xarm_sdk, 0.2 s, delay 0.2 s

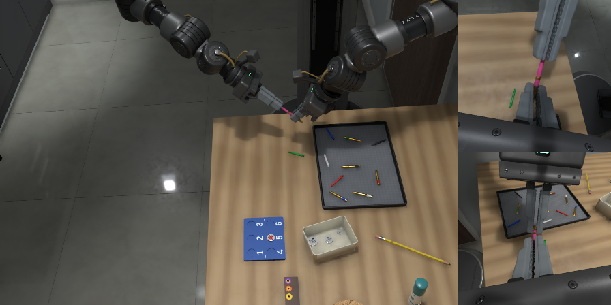R 535 -84 146, 15 81 -57, 97 1 25, 4. L 545 -31 119, -10 -56 -82, -98 18 0, 6. Camera 1509 87 1106, -62 -21 -75, -20 97 -10
right.set_servo_cartesian([535.4, -84.3, 146.1, 156.1, -51.1, 109.4])
right.set_gripper_position(29)
left.set_servo_cartesian([544.9, -31.4, 119.0, -180.0, -34.9, -100.4])
left.set_gripper_position(45)

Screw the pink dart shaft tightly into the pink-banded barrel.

right.set_servo_cartesian([534.9, -84.0, 146.7, 219.2, -42.4, 29.9])
right.set_gripper_position(0)
left.set_servo_cartesian([545.0, -31.3, 119.1, -180.0, -34.9, -100.4])
left.set_gripper_position(0)
